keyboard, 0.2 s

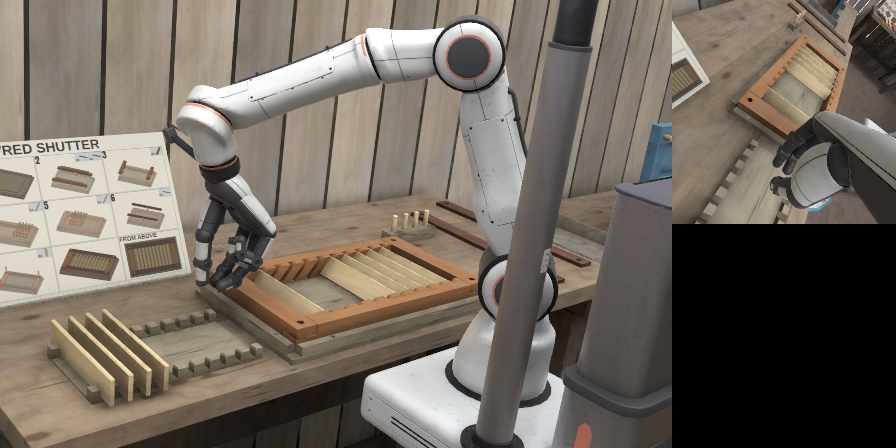R -145 602 1384, -26 94 -20, 74 33 59, 13, tips 22 49 177, 34 84 178, 9 83 178, -14 57 93, -31 55 85. Base. Camera 725, 4 33 94, 99 -11 0

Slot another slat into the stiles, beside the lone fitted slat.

> a32 f7 s31 i2 l2 x1
